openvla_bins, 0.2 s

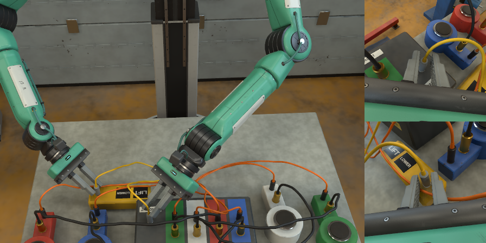R -240 180 1259, 71 70 7, -54 61 -57, 20. L -77 215 1130, -62 79 -1, -68 -53 51, 19. Base. Camera 1108, 0 -68 -73

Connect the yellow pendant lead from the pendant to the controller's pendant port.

128 128 128 128 128 128 45 128 126 126 128 128 128 43 128 128 128
